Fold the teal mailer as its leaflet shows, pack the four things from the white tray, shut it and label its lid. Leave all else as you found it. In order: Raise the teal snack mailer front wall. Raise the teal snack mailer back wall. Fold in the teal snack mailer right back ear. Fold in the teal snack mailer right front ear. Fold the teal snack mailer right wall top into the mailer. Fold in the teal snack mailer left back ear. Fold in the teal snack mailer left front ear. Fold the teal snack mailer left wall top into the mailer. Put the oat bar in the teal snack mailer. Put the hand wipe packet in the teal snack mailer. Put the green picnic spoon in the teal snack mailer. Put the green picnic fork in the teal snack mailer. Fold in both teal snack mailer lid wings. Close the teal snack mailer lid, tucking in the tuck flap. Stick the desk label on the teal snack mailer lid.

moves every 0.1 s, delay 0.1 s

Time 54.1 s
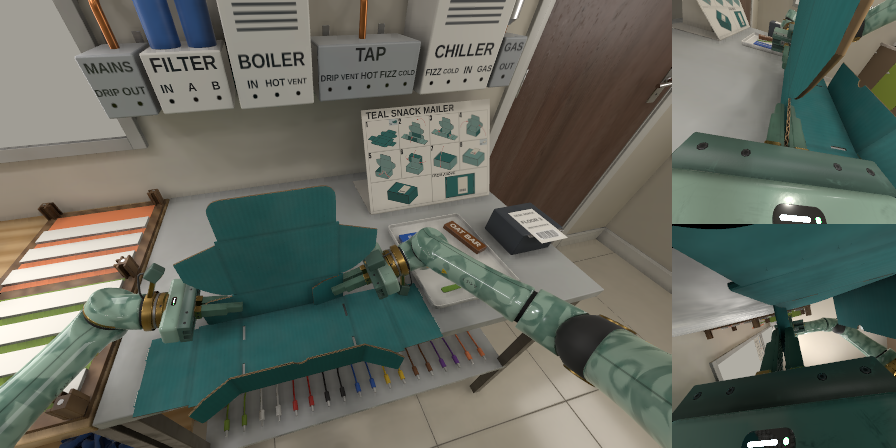C542 R498622332408531475526498403008e591594289 L454621322594523524525498403003e393595238 E486542

hold
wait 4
R502500501500501500540
R513500502500501500540
R527499503500501500540
R538499499501501500524
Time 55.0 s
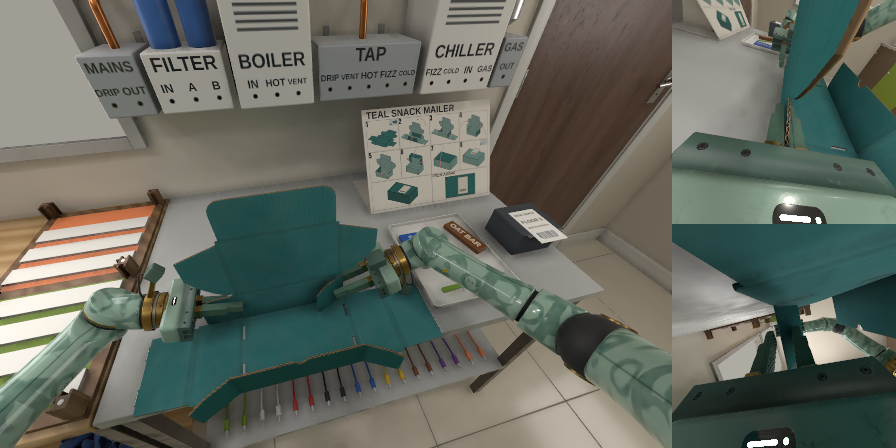C542 R501622333408531475526498403045e594593288 L454621322594523524525498403003e393595238 E486542

R543499493
R543500481
R540499470501500501500
R536499462
R534500457501499501500
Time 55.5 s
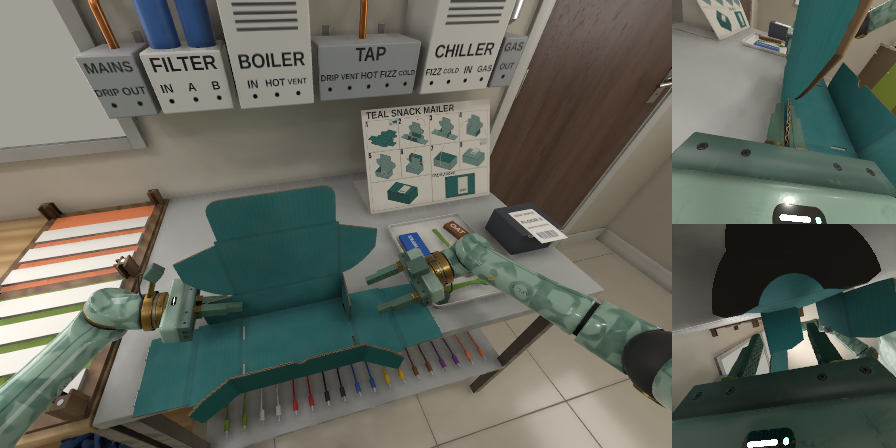C542 R523622324408531477525500403062e613587275 L454621322594523524525498403003e393595238 E486542

R530500455501499501500
R526500453501499501500
R519500451
R513501450e522475472
R510501448e518479469
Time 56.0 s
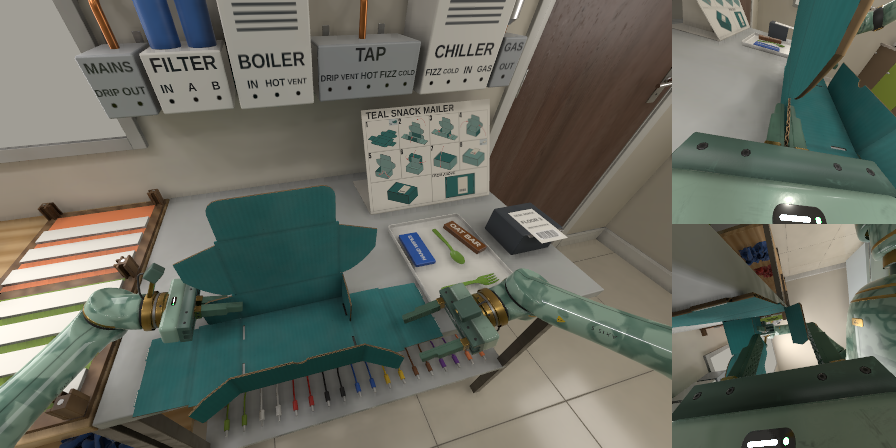C542 R536622300408531477525502403062e629574259 L454621322594523524525498403003e393595238 E486542

R505501451e512488466
R483500464e501507478
R461500482e489525495
R462499509
R476498530
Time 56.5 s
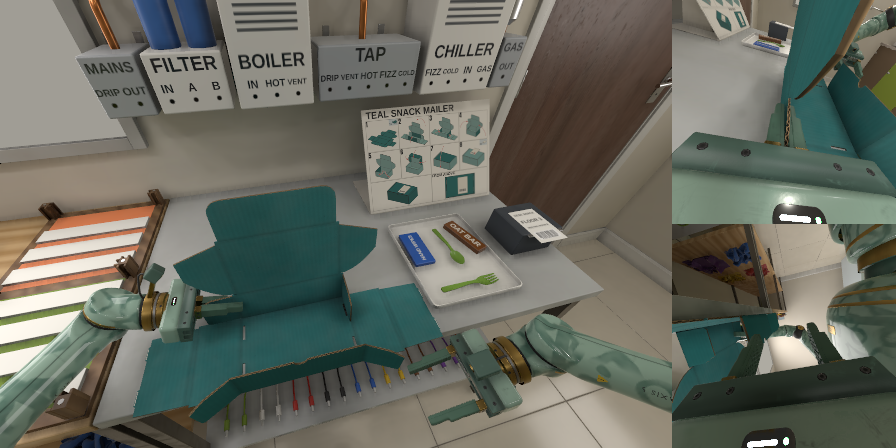C542 R528622283408530476525502403062e628579252 L454621322594523524525498403003e393595238 E486542

R485499540
R483499540
R476499534
R470499524
R466499509
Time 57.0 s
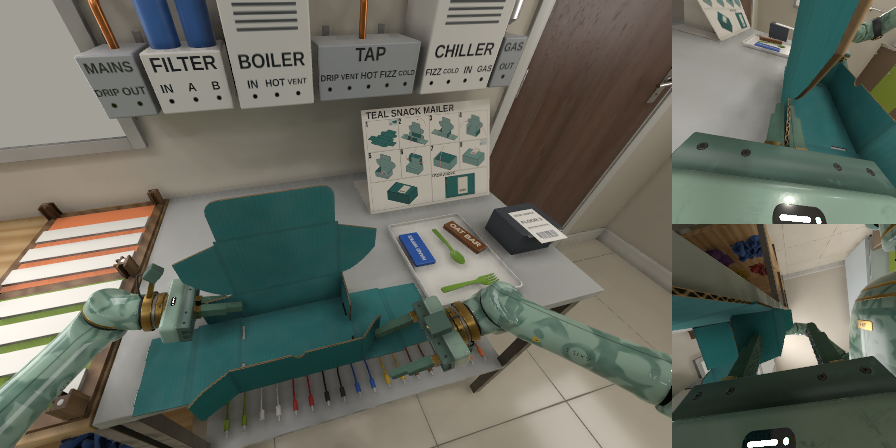C542 R518622301408530476526501403062e616590264 L453621322594522525526498403003e393595238 E486542

R466499497
R471500488
R478500485
R488500489
R496499495
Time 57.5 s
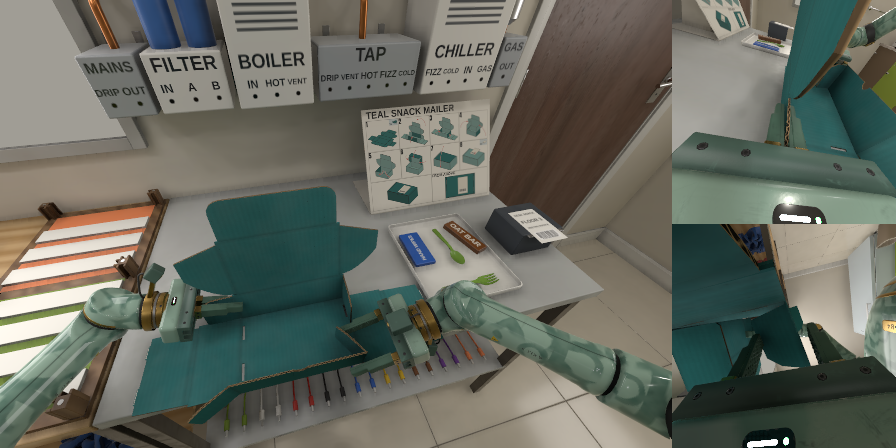C542 R503622298408530476525502403062e610595267 L454621322595522524525498403003e393595238 E486542

hold
R500500500
R500500500500500499460
R500500500500500499460
R500500500500500500460
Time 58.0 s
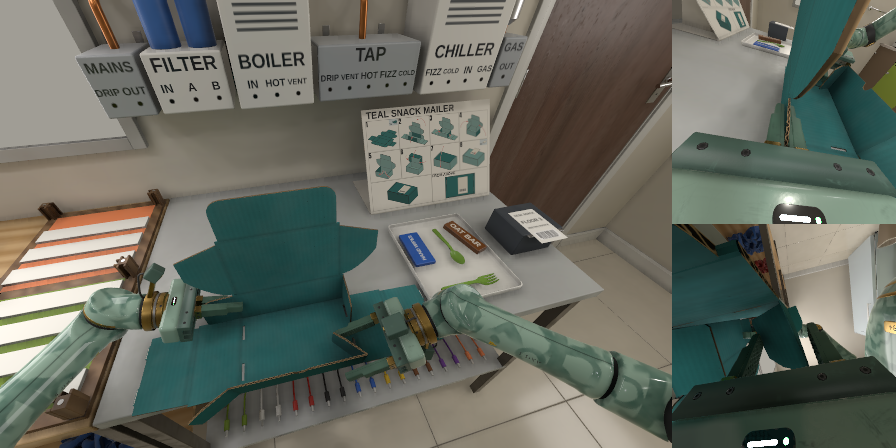C542 R503622298408531477525501403042e610595267 L454621322595523524525498403003e393595238 E486542

R500500499500500500473
hold
R500500499
hold
hold
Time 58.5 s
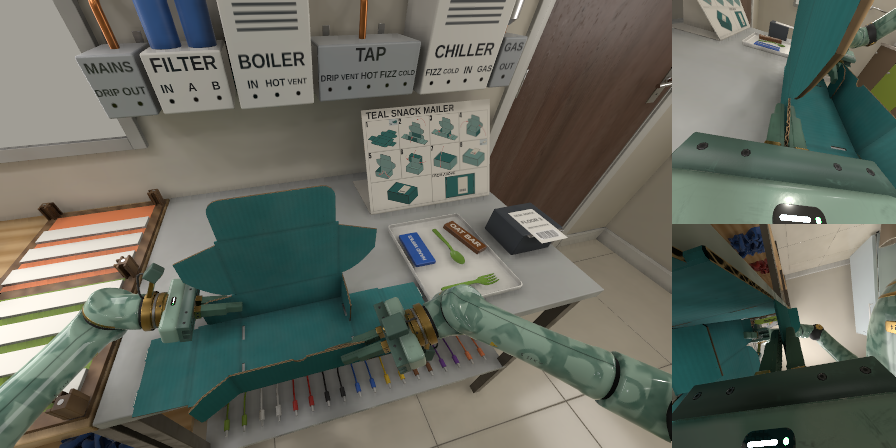C542 R503622298408531478524501403007e611595266 L453621322594523524525498403003e393595238 E486542

R511500504500499500540
R524500510500499500540e509493497
R534499516500499500540
R537499519500499500522
R540498523
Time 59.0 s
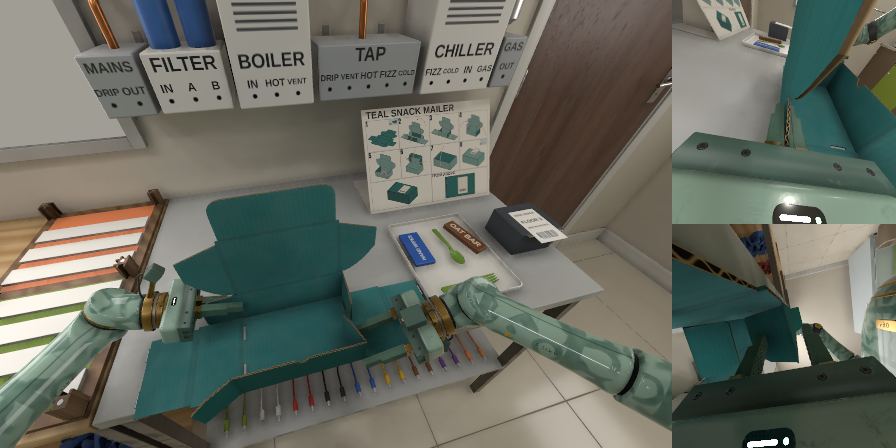C542 R515622304408531477525501403062e615590266 L454621322594522524525498403003e393595238 E486542

R543497526501500498500
R545495527501500497500
R546493527501500495500
R547492527500500494500
R547492527500500494500 L500499499
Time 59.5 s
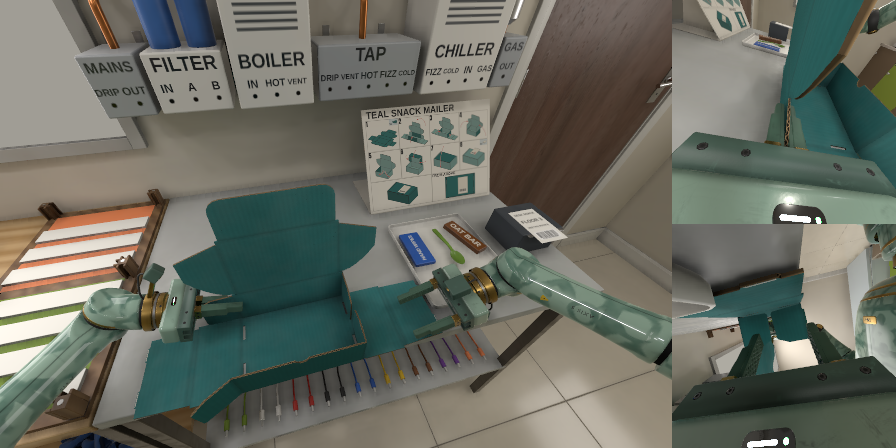C542 R539619318410537477525501403062e622580269 L454621322594522524525498403003e393595238 E486542

R548492527501500495500 L499497499501500499500
R545492525501500495500 L499495499501500497500
R533495517501500494500 L498492499502500495500
R518498508501500494500 L496489499502500493500
R505502501501500495500 L496487498502500492500
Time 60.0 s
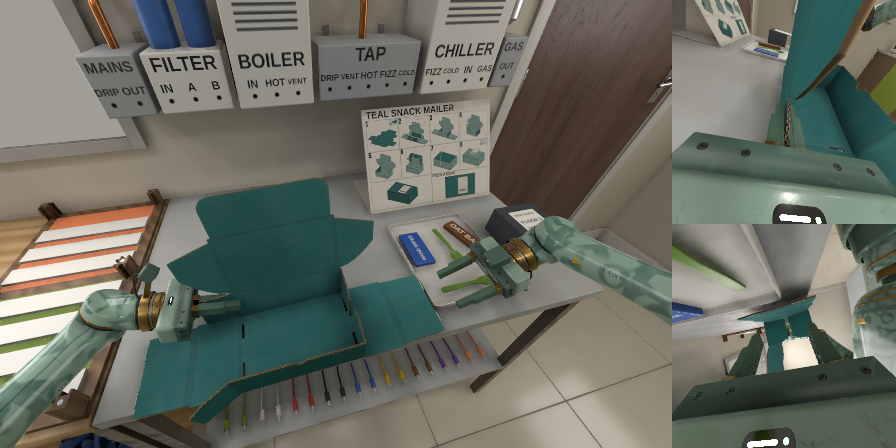C542 R558616328414546478525500403062e624573273 L452618322596516525526498403003e393596237 E486542

R497504499501500496500 L496488498503501493500
R486506496 L498492499502501495500
R477507493 L499495499501500497500
R467508491500500499500
R463507490
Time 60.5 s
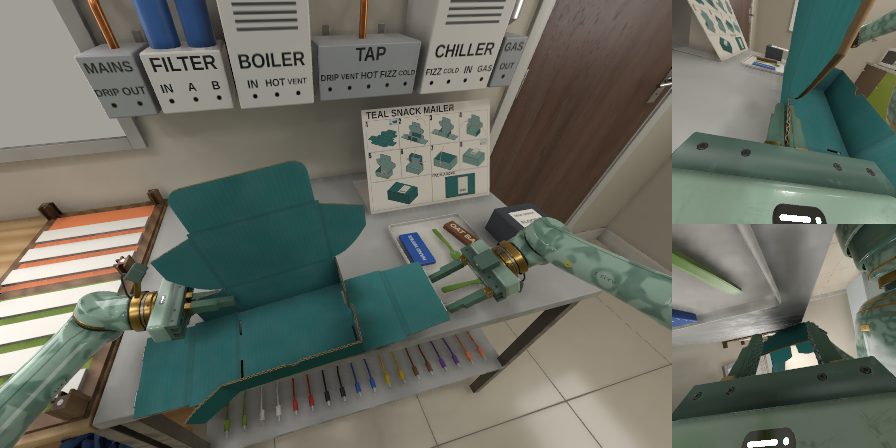C542 R549620326416550478525500403062e623575273 L451614321597509525525498403003e394596237 E486542

R469502492 L500499500
R479495494502499500500
R484490496512493496500e498501502 L505499499
R489488498523486491500 L506500499501501498500
R490486498529481488500 L507503500500501500500
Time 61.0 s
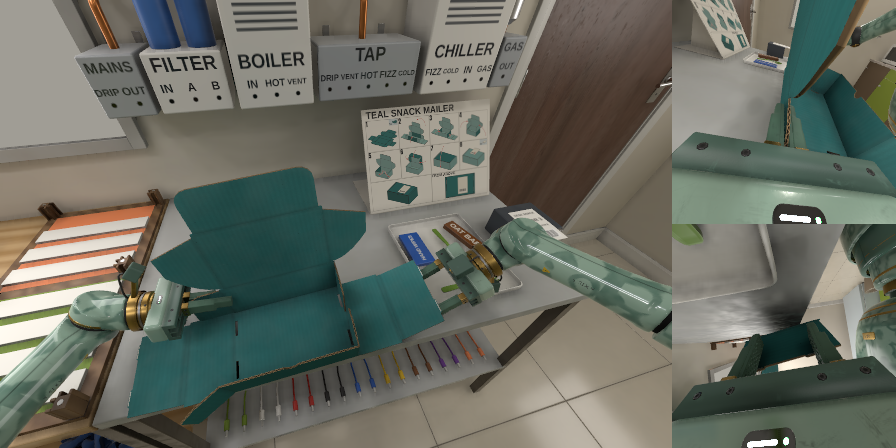C542 R538617323422559478536514408062e621577275 L451615321596510524525498403003e394596237 E486542

R494485498530478486500 L503507501499500504500
R494485498527477486500 L503509501499499505500
R492486498524476487500 L503510501499499506500
R490486497522475487500 L502509500499499506500
R490485497520474486500 L502508500500499506500
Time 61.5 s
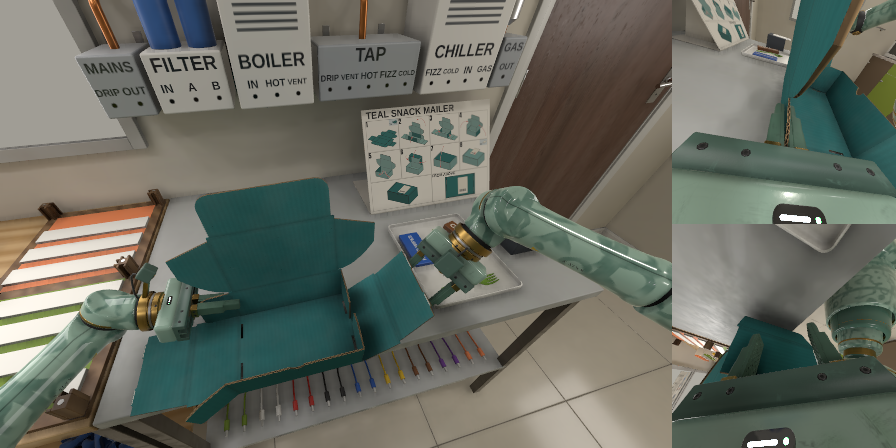C542 R534610322448584486575538446062e617573283 L453619322595518524525497403003e393595238 E486542

R488485497518472486500 L502506500500500505500
R486486496517471485500 L501504500
R484487495515471485500
R482486495513471484500
R480487495510473483500 L500501500
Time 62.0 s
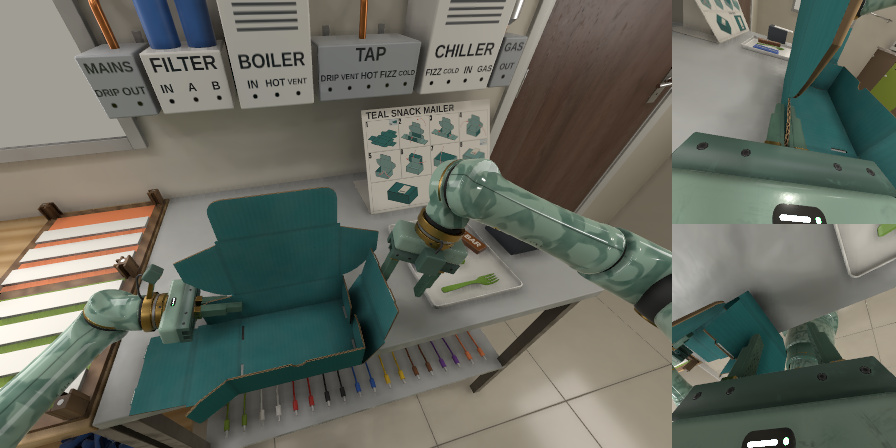C542 R527603320479598495598521503062e604570299 L454621322595520524525498403003e394595238 E486542

R479490495507477484500e459485532
R475494498507487488500e460490525
R470499501508495493500
R469504500509499498500
R471509498510500501500 L500500500
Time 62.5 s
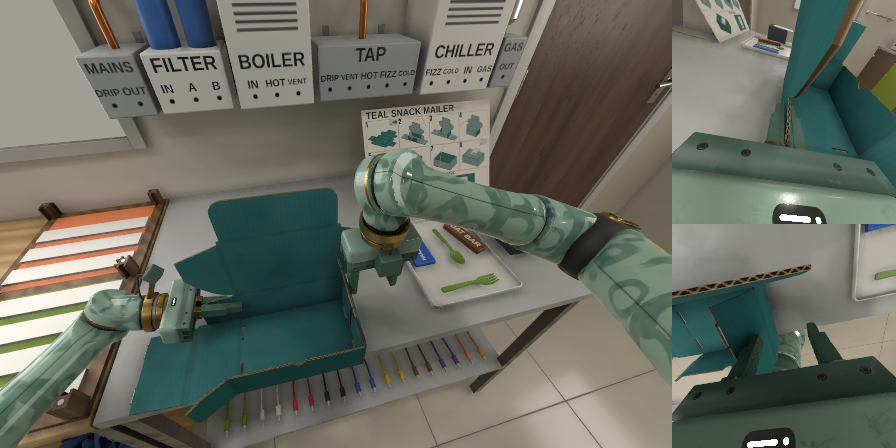C542 R513601319498600507597500526062e584566311 L453621322595521524525498403003e394595238 E486542

R477517497512501503500 L501500500500500502500
R483524496513500503500e489531490
R491529496513500503500
R498531498512500504500
R503532499511500503500
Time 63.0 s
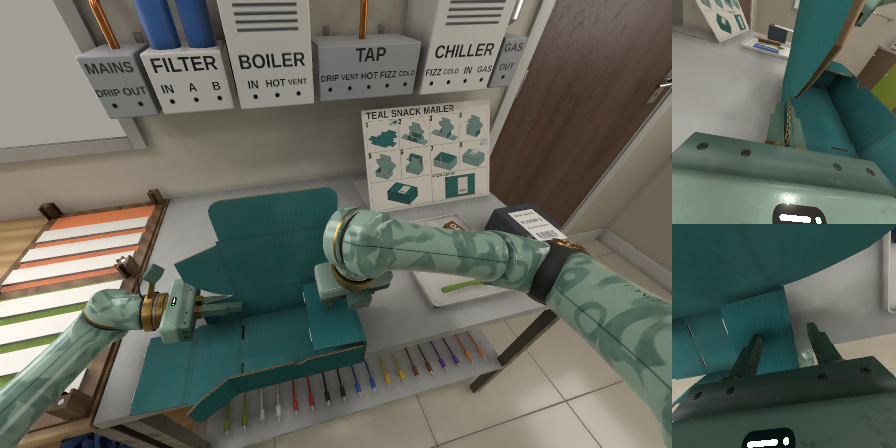C542 R505614318493595529597500525062e579580306 L454621322595521524525498403003e394595238 E486542

R505531500510499503500
R507530500509499502500
R508528501507500502500
R506518500504500501500
R504507500
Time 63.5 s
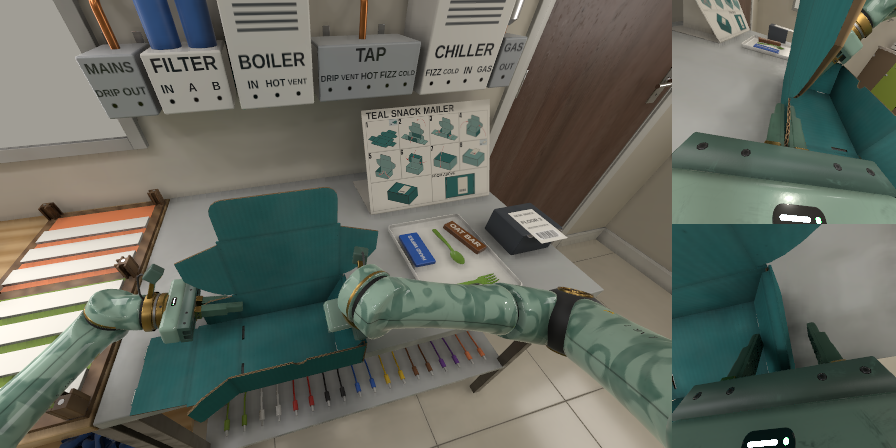C542 R507627319489590542597501525062e585590296 L454621322595521524525498403003e394595238 E486542

hold
hold
hold
R501500500500500500460 L500500499502500503500
R501500500500500500460 L500500498503500503500
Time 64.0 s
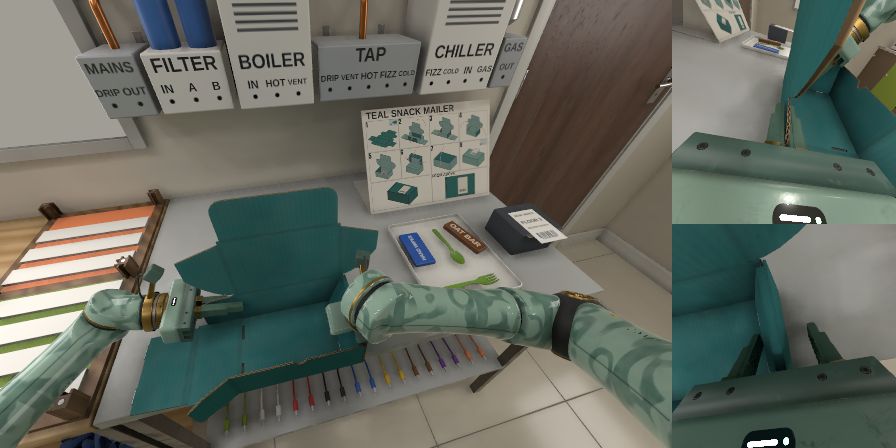C542 R507627319488590542597501525052e585591296 L454621322595521524525498403003e394595238 E486542

R501500500501500499460 L500501498503500503500
R504501501501500498481
L496500500
R501502500 L499500501501500502500
R501502500500500499500
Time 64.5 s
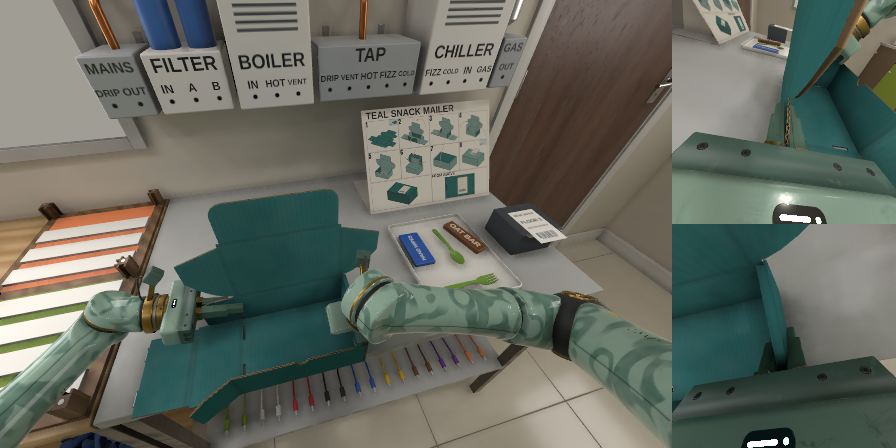C542 R508627319488590543597501525009e585591296 L454621321595521524525501403003e394596237 E486542

R501502500500500499497
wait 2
R500502499
R499502499
R499505499
R500508500
R500511500
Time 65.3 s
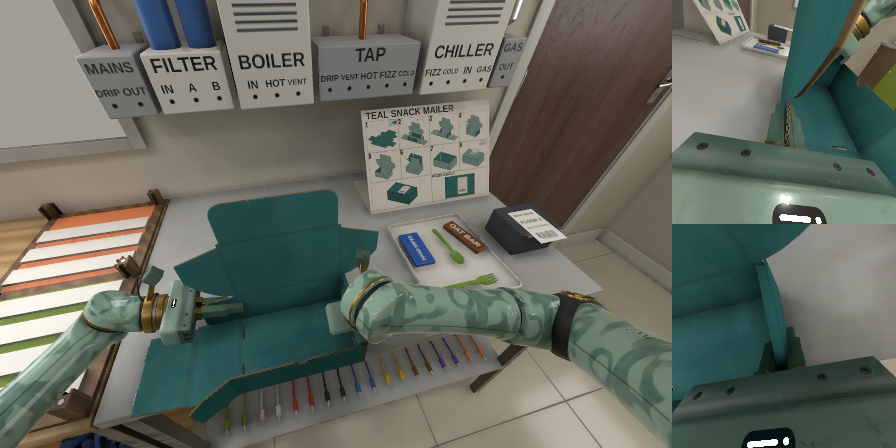C542 R507627319488590542597501525009e585591296 L454621322595521525525501403003e393596238 E486542

R500513499500500499508
R500515499
R500514500
R500512501
hold
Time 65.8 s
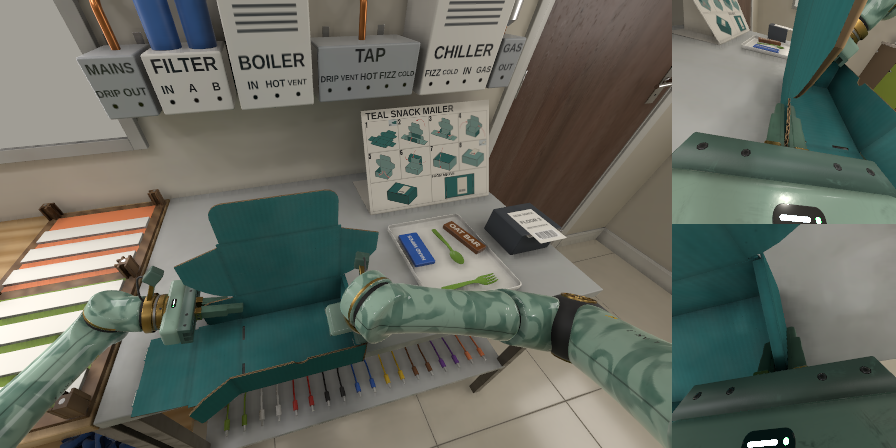C542 R507629319488591541597501525010e585591296 L454621322594522525525501403003e393596238 E486542

hold
hold
hold
R501511501502500499510
R502511502502500499503
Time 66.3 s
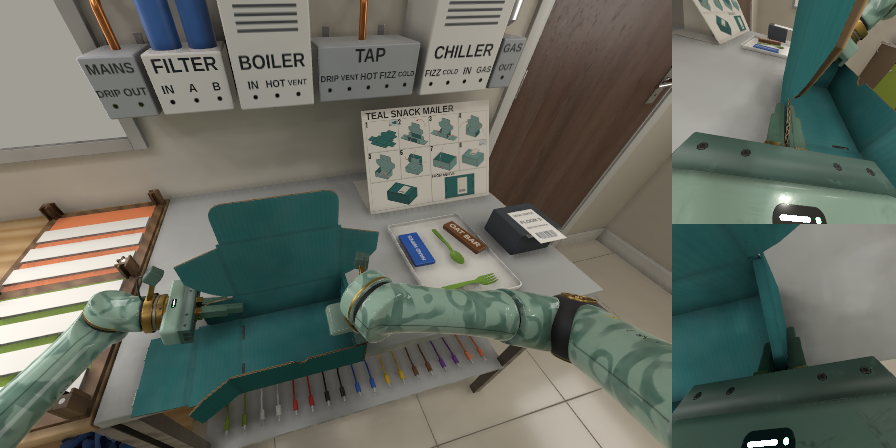C542 R507629319488591541597501525019e585591296 L454621322594521525525501403003e393596238 E486542

R502512502
R502513502
R501514502
R501515502
hold
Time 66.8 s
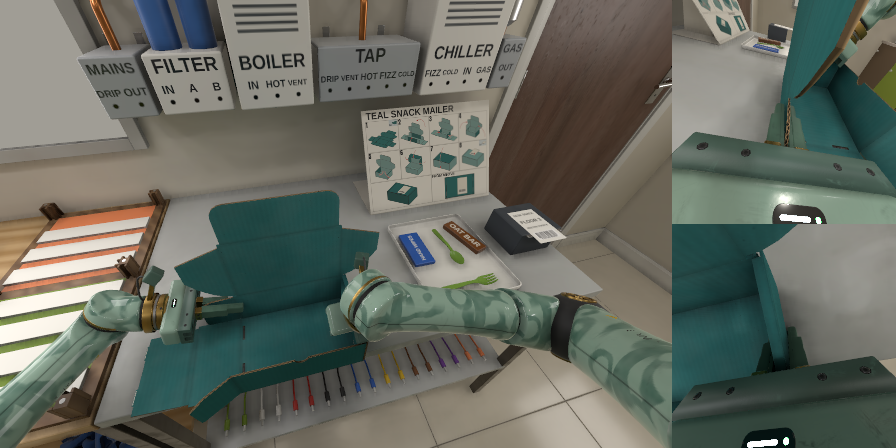C542 R508629319489591540597501525013e585591296 L454621322594522525525502403003e393596238 E486542

hold
R500501501500500500500 L500501501500500500500
hold
L500500501
hold
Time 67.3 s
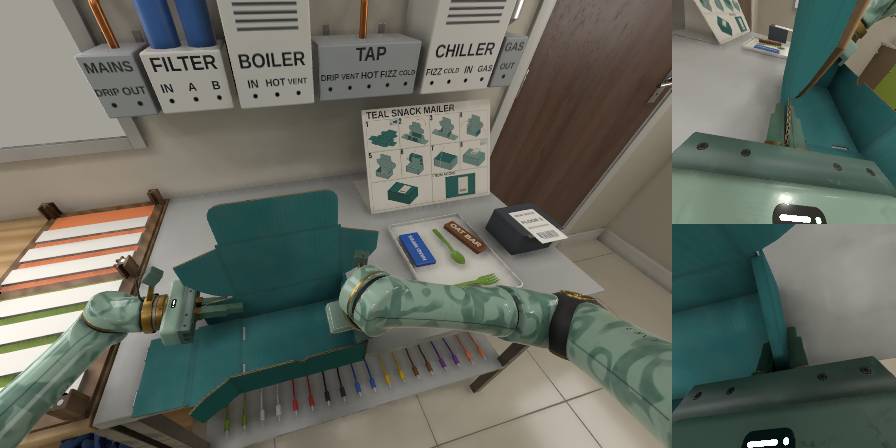C542 R508629318489592538597501525013e585591296 L454621321595521525525501403003e394596237 E486542

hold
R500502501504500501487 L500501500499500501540
R500502502507500501500 L500500500499500501540
R502502503 L500500501500500501540
R505504506 L498500503500500501519
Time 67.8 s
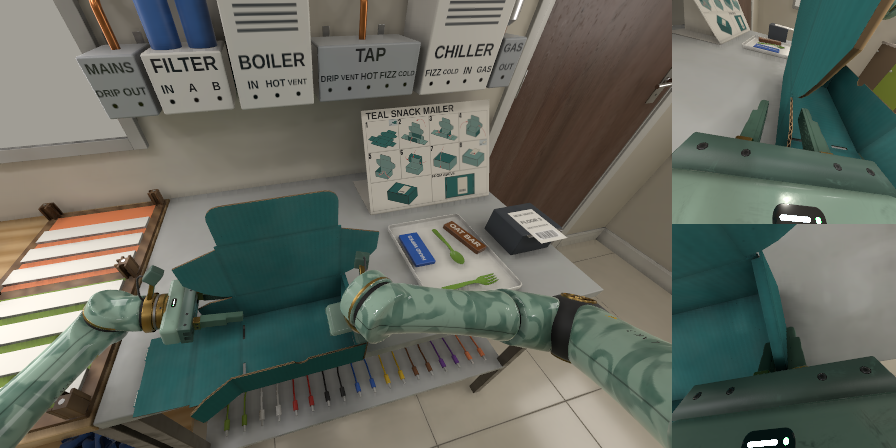C542 R507628319488590542597501525009e585591296 L454621322594522525525501403048e393595238 E486542

R510505512 L496501506499500501500
R514504516 L494500509499500502500
R518504520 L493500512499500503500
R520504523 L492501513499500504500
R521503524 L492501513499500504500
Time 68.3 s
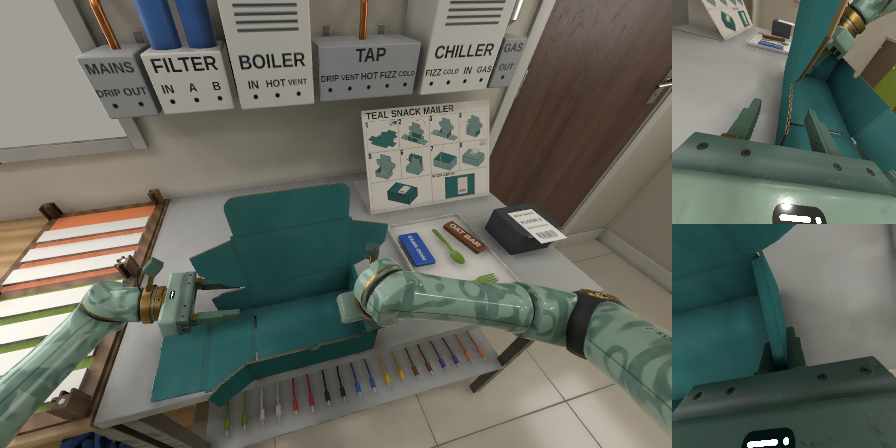C542 R514628326488591541597501525009e592588295 L450621326593526524525501403062e394593242 E486542

R522503523 L491501513499500503500
R520503521 L492501512498500503500
R517503518503499500500 L493501512
R512503514 L490500519499500502500
R508503510 L487501528
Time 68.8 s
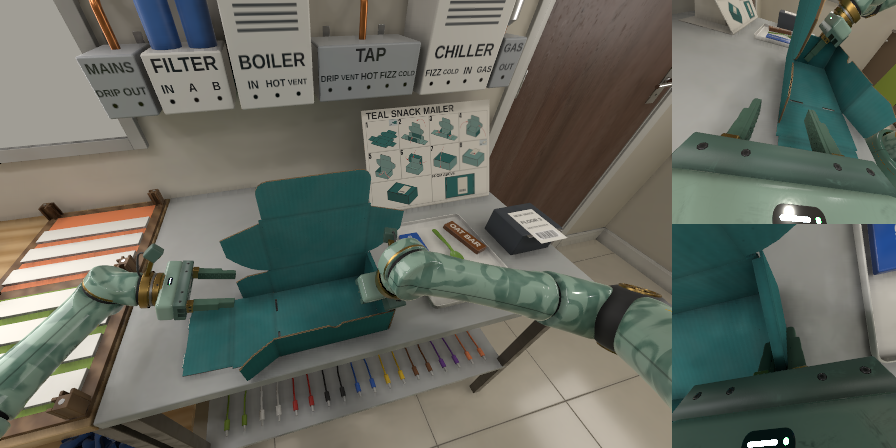C542 R522628335488591541597502525009e599583295 L445622334592531523525500403062e395589251 E486542

R507503509 L488501535
L496500535
L518499526
L539500514
L538501492
